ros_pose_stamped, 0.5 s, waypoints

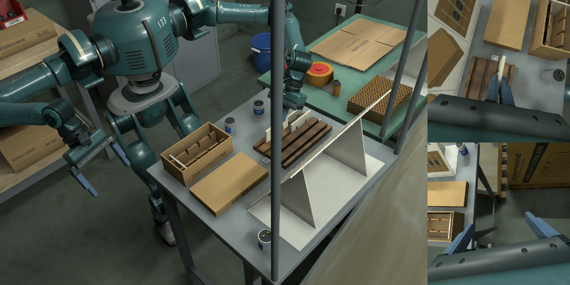R 435 -334 181, 48 17 -86, 31 -95 -1, 110. L 521 195 100, 6 -48 -88, -99 -10 -1, 5. Base. Camera 1169 -436 890, -63 37 -69, 59 80 -11
right_pose: {position: {x: 0.4354, y: -0.3341, z: 0.1812}, orientation: {x: -0.953, y: -0.152, z: -0.258, w: 0.046}}
right_gripper: {position: 0.1100}
left_pose: {position: {x: 0.5205, y: 0.1954, z: 0.0997}, orientation: {x: 0.719, y: -0.649, z: 0.187, w: 0.163}}
left_gripper: {position: 0.0048}
base: {forward: 0.0000, left: 0.0000, turn_left: 0.000}

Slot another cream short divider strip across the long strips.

right_pose: {position: {x: 0.4354, y: -0.3341, z: 0.1811}, orientation: {x: -0.953, y: -0.152, z: -0.258, w: 0.046}}
left_pose: {position: {x: 0.4969, y: 0.1430, z: 0.1398}, orientation: {x: 0.811, y: -0.532, z: 0.201, w: 0.134}}
left_gripper: {position: 0.0000}
base: {forward: 0.0000, left: 0.0001, turn_left: 0.000}
